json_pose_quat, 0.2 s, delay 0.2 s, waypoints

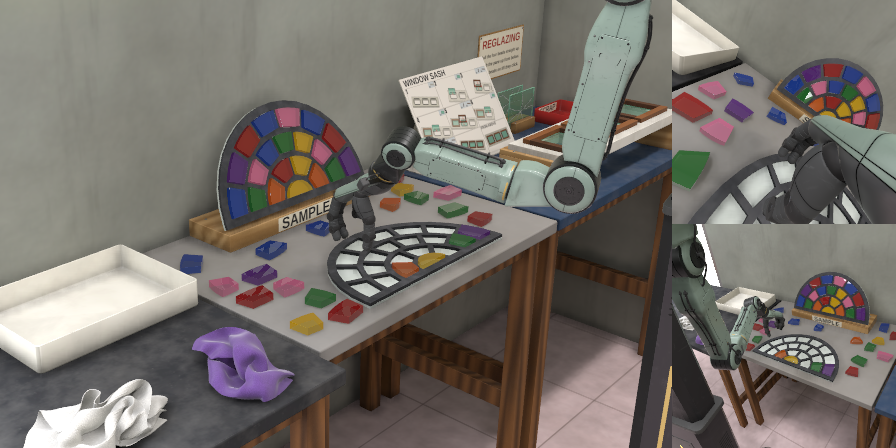R 587 60 101, -1 0 -100, 96 -30 -1, 65, tips 20 14 149, 31 98 150, 8 98 150, -13 48 79. Base. Camera -359 1708 927, 48 -79 -39, -86 -52 1
{"arm": {"position": [0.587, 0.060, 0.101], "rotation": [0.004, -0.805, -0.594, 0.005], "gripper": 0.065, "thumb": [0.020, 0.014, 0.149], "index": [0.031, 0.098, 0.150], "middle": [0.008, 0.098, 0.150], "ring": [-0.013, 0.048, 0.079]}, "base": [0.000, 0.000, 0.000]}

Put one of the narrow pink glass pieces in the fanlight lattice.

{"arm": {"position": [0.661, 0.152, 0.081], "rotation": [0.003, -0.825, -0.565, 0.001], "index": [0.031, 0.097, 0.150]}}
